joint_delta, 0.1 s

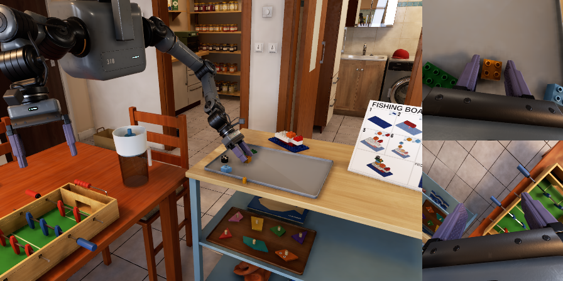R joints 30 115 -38 127 -61 0 -24, 343 -529 309, 28 -13 -95, -62 -78 -8, 94. L joints 30 50 -76 101 7 -46 -107, 520 217 28, 72 -7 -69, -9 -100 0, 44. Torso joints 495. Base. Camera 965 -886 591, -45 81 -38, 88 48 -2

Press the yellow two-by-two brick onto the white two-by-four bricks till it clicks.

L500500500500500500500460 B500500500
